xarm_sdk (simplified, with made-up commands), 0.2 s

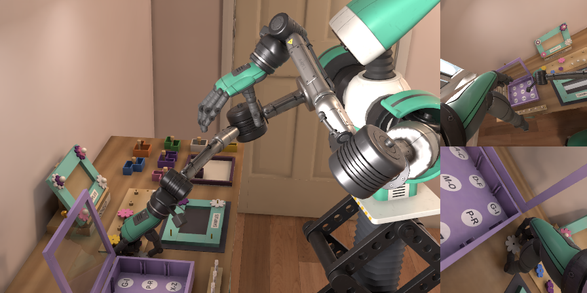R 623 48 799, -3 -12 -99, 99 16 -5, 29, tips 16 17 107, 16 77 108, 6 44 74, -10 40 66, -22 39 59. L 419 125 1188, 0 0 -100, -100 0 0, 96, tips 15 12 123, 21 -106 124, 4 -106 125, -13 -107 122, -28 -104 102. Camera 616 1190 1617, -15 -90 -41, -99 15 2
right.set_servo_cartesian([622.9, 48.3, 799.2, -177.2, 6.7, 99.6])
right.set_gripper_position(254)
right.move_thumb(15.8, 16.6, 106.7)
right.move_index(16.1, 76.8, 107.8)
right.move_middle(6.2, 44.0, 74.3)
right.move_ring(-9.8, 40.2, 66.1)
right.move_little(-21.7, 39.3, 59.5)
left.set_servo_cartesian([418.8, 124.9, 1187.8, -180.0, -0.1, -90.0])
left.set_gripper_position(850)
left.move_thumb(15.1, 12.0, 123.1)
left.move_index(21.1, -105.7, 124.2)
left.move_middle(4.0, -106.2, 125.3)
left.move_ring(-12.5, -106.9, 121.5)
left.move_little(-28.1, -104.4, 102.2)

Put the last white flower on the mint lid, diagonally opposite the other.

right.set_servo_cartesian([623.0, 48.3, 797.2, -177.2, 6.7, 99.6])
right.set_gripper_position(253)
right.move_thumb(15.7, 16.5, 106.7)
right.move_index(15.5, 76.6, 107.6)
right.move_middle(6.2, 44.0, 74.4)
right.move_ring(-9.8, 40.2, 66.2)
right.move_little(-21.3, 39.3, 59.2)
